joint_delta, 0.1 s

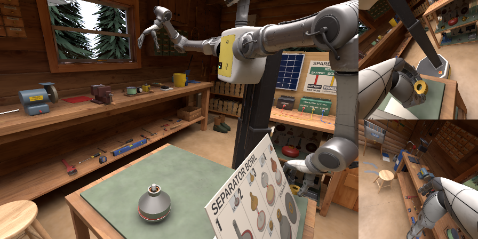R joints 62 73 -20 108 -106 99 -139, 564 -299 570, 1 0 -100, 100 0 1, 104, tips 9 -10 133, 25 112 135, 7 113 135, -11 113 131. L joints -4 99 -102 99 19 40 -26, 11 572 65, 0 1 -100, -3 100 1, 33, tips 15 -26 134, 25 -75 135, 7 -76 135, -11 -71 131. Torso joints 884. Base. Camera 521 1078 525, -12 -94 -33, -99 12 2

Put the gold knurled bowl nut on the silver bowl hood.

R499500500500500499500500 L501569501548458516514485t500485496i499510498m500505498 B500500500
